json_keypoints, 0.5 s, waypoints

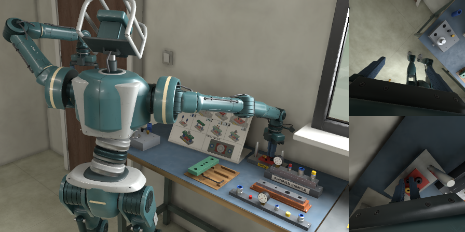R 419 -672 855, 0 0 -100, -89 -46 0, 13. L 365 269 1161, 0 0 -100, 0 -100 0, 110. Base. Camera -1137 -439 1597, 92 15 -36, 18 -98 5
{"right": {"points": [419.5, -672.2, 974.9, 433.9, -664.0, 854.9, 404.4, -679.3, 854.9]}, "left": {"points": [364.8, 268.6, 1280.6, 364.8, 203.5, 1160.6, 364.8, 333.5, 1160.5]}, "base": [0.0, 0.0, 0.000]}

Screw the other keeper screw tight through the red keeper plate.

{"right": {"points": [417.1, -670.0, 971.3, 429.0, -658.7, 851.2, 404.2, -680.7, 851.3]}, "left": {"points": [364.9, 268.5, 1280.5, 364.9, 203.5, 1160.6, 364.9, 333.5, 1160.5]}, "base": [0.0, 0.1, 0.000]}
